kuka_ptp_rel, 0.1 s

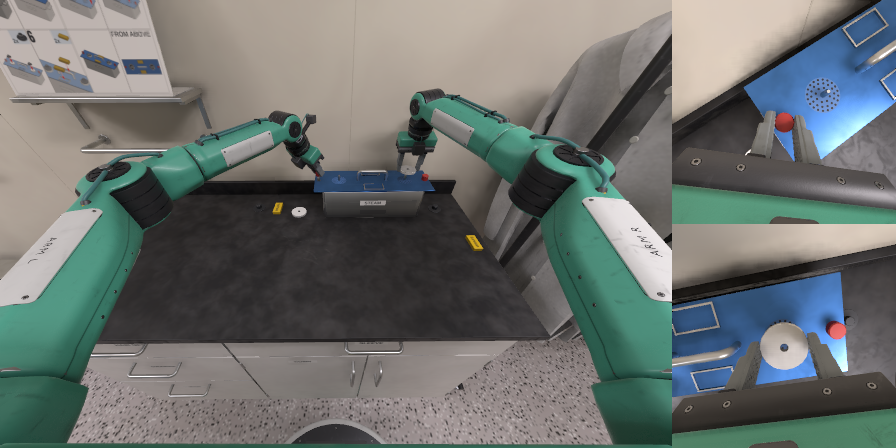R joints 98 18 -94 38 92 -84 20, 851 -248 170, 18 0 -98, 1 -100 1, 54. L joints 93 18 -89 58 92 -60 -4, 844 64 158, 40 -36 -84, -68 -74 -1, 21. Torso joints 588. Base. Head 0 41. Camera 142 0 536, 75 0 -66, 0 -100 0

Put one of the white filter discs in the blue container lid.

R: PTP_REL {A1 -0.03, A2 -0.08, A3 0.01, A4 -0.17, A5 -0.01, A6 0.02, A7 -0.09}
R: GRIP(51.3)
L: PTP_REL {A1 0.02, A2 0.03, A3 -0.01, A4 0.07, A5 -0.02, A6 0.00, A7 0.06}
L: GRIP(11.6)
